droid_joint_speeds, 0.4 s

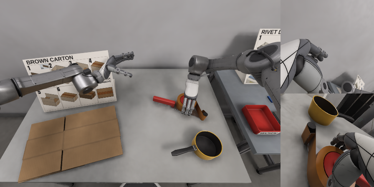R joints 74 39 -123 48 -35 81 19, 588 -283 810, -1 0 -100, -96 29 0, 104, tips 6 -30 124, 25 131 122, 6 131 123, -11 132 119. L joints 51 53 -70 86 -133 -27 -73, 649 47 1051, -3 -100 2, -99 3 -15, 104, tips 9 10 133, 25 -112 135, 7 -113 135, -11 -113 131. Torso joints 791. Base. Head 0 52. Camera 133 0 1483, 62 0 -79, 0 -100 0

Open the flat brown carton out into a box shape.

[0.22, 0.33, 0.05, 0.39, 0.24, 0.00, 0.44, 0.00, 0.000, 0.000, 0.000, 0.000, 0.000, 0.000, 0.000, 0.000, 0.000, 0.000, 0.000, 0.000, 0.00, -0.01, 0.00, -0.01, 0.00, 0.00, 0.00, 0.00, 0.000, 0.000, 0.000, 0.000, 0.000, 0.000, 0.000, 0.000, 0.000, 0.000, 0.000, 0.000, 0.003, 0.000, 0.000, 0.000, 0.00, 0.00]
